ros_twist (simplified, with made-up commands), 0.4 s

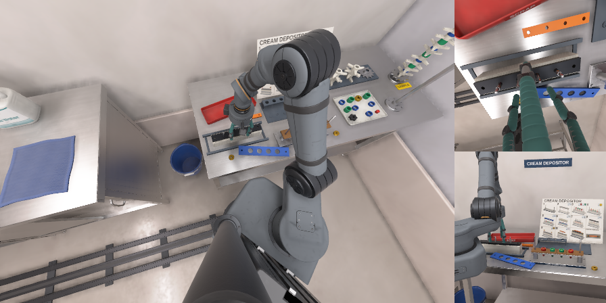R 319 373 85, 0 0 -100, 99 -15 0, 84. Base. Camera -15 202 766, 29 21 -93, 59 -81 0

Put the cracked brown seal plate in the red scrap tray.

twist: {linear: {x: 0.070, y: -0.142, z: 0.148}, angular: {x: 0.00, y: 0.00, z: 0.00}}
gripper: {position: 0.084}
cmd_vel: {linear: {x: 0.000, y: 0.000}, angular: {z: 0.000}}
